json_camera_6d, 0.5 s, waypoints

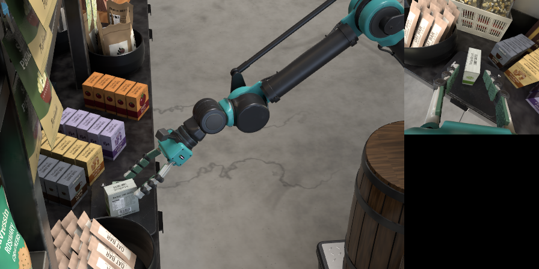R -169 124 1726, -74 67 11, -41 -57 71, 61. Camera 1274, -1 -78 -62
{"arm": {"position": [-0.169, 0.124, 1.726], "rotation": [-0.536, -0.478, -0.696, -0.415, -0.569, 0.710], "gripper": 0.061}}

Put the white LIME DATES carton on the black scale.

{"arm": {"position": [-0.101, 0.050, 1.707], "rotation": [-0.537, -0.476, -0.696, -0.415, -0.569, 0.710], "gripper": 0.061}}
